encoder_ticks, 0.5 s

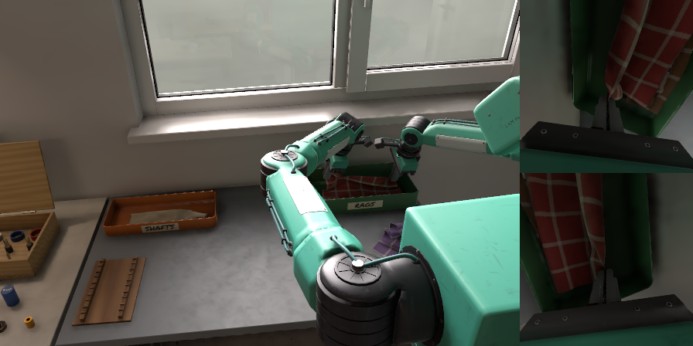R joints 84 23 -94 64 77 -64 -43, 809 -151 61, 34 7 -94, 94 -6 33, 2. L joints 86 6 -94 50 68 -76 -46, 826 70 89, 34 16 -93, -94 8 -33, 2. Torso joints 578. Base. Camera -316 417 829, 85 -10 -52, -14 -99 -4
3002,2311,974,2771,2923,1323,1558,2,3022,2122,980,2614,2823,1182,1530,2,578,0,0,2048

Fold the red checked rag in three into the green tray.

3007,2313,973,2781,2954,1281,1550,4,3012,2134,971,2632,2851,1182,1534,2,576,0,0,2048
